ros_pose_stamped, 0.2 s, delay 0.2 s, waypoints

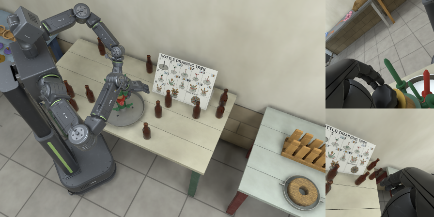R 440 -330 529, 0 0 -100, 100 0 0, 81, tips 13 -10 103, 18 89 104, 3 90 105, -11 90 102, -24 88 86. L 415 -34 305, 1 2 -100, 61 79 2, 49, tips 12 -8 104, 20 -70 106, 5 -70 106, -9 -34 53, -18 -33 48. Base. Camera 158 -1165 1727, 25 48 -84, 88 -47 -1
right_pose: {position: {x: 0.4400, y: -0.3300, z: 0.5291}, orientation: {x: -0.707, y: -0.707, z: 0.000, w: 0.001}}
right_gripper: {position: 0.0806}
right_thumb: {thumb_x: 0.0125, thumb_y: -0.0104, thumb_z: 0.1033}
right_index: {index_x: 0.0178, index_y: 0.0890, index_z: 0.1043}
right_middle: {middle_x: 0.0033, middle_y: 0.0896, middle_z: 0.1053}
right_ring: {ring_x: -0.0105, ring_y: 0.0899, ring_z: 0.1022}
right_little: {little_x: -0.0237, little_y: 0.0878, little_z: 0.0858}
left_pose: {position: {x: 0.4155, y: -0.0342, z: 0.3049}, orientation: {x: 0.323, y: 0.946, z: 0.010, w: 0.001}}
left_gripper: {position: 0.0491}
left_thumb: {thumb_x: 0.0125, thumb_y: -0.0080, thumb_z: 0.1045}
left_index: {index_x: 0.0196, index_y: -0.0698, index_z: 0.1057}
left_middle: {middle_x: 0.0054, middle_y: -0.0697, middle_z: 0.1057}
left_ring: {ring_x: -0.0087, ring_y: -0.0343, ring_z: 0.0532}
left_little: {little_x: -0.0179, little_y: -0.0329, little_z: 0.0479}
base: {forward: 0.0000, left: 0.0000, turn_left: 0.000}

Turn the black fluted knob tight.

right_pose: {position: {x: 0.4404, y: -0.3301, z: 0.5288}, orientation: {x: -0.707, y: -0.707, z: 0.001, w: 0.001}}
left_pose: {position: {x: 0.4145, y: -0.0342, z: 0.3061}, orientation: {x: -0.082, y: 0.997, z: 0.000, w: 0.000}}
left_gripper: {position: 0.0482}
left_thumb: {thumb_x: 0.0126, thumb_y: -0.0078, thumb_z: 0.1046}
left_index: {index_x: 0.0195, index_y: -0.0703, index_z: 0.1058}
left_middle: {middle_x: 0.0054, middle_y: -0.0693, middle_z: 0.1058}
left_ring: {ring_x: -0.0088, ring_y: -0.0341, ring_z: 0.0543}
left_little: {little_x: -0.0177, little_y: -0.0326, little_z: 0.0499}
